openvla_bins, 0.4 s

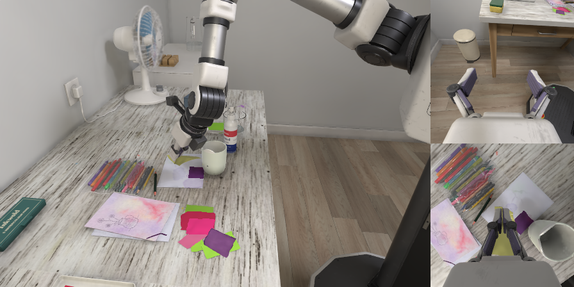R -108 29 804, -41 55 73, 71 -32 63, 2. L 429 406 216, -90 24 37, 20 -52 83, 96. Camera 503, 1 -87 -49

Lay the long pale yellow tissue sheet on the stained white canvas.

126 131 160 137 178 157 3 128 128 128 128 128 128 255
